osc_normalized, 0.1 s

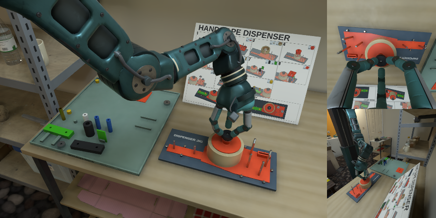R 447 -274 117, 0 1 -100, 44 90 1, 23, tips 0 -19 153, 19 11 155, -16 9 153. Base. Camera -103 -281 614, 73 27 -63, 33 -94 -1

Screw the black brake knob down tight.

[-0.003, -0.002, -0.004, 0.007, -0.012, 0.354, 0.71, 0.000, 0.000, 0.000, 0.000, 0.000, 0.000, 0.000, 0.000, 0.000, 0.000, 0.000, 0.000]
